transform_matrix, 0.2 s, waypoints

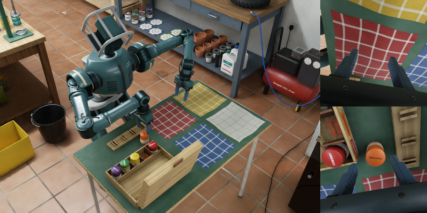R 397 -67 115, 0 0 -100, -100 0 0, 64. L 346 266 121, 0 -21 -98, 100 0 0, 60. Base. Camera 1367 -840 1333, -56 51 -65, 68 73 0
right matrix: 0.004 -1.000 -0.003 0.397 -1.000 -0.004 0.004 -0.067 -0.004 0.003 -1.000 0.115; gripper: 0.064
left matrix: -0.003 1.000 0.004 0.346 0.977 0.004 -0.211 0.266 -0.211 0.003 -0.977 0.121; gripper: 0.060
base: 0.000 0.000 0.000

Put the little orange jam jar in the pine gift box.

right matrix: 0.012 -1.000 -0.012 0.394 -1.000 -0.012 0.004 -0.061 -0.004 0.012 -1.000 0.101
left matrix: -0.001 1.000 0.005 0.347 0.977 0.002 -0.212 0.266 -0.212 0.004 -0.977 0.122
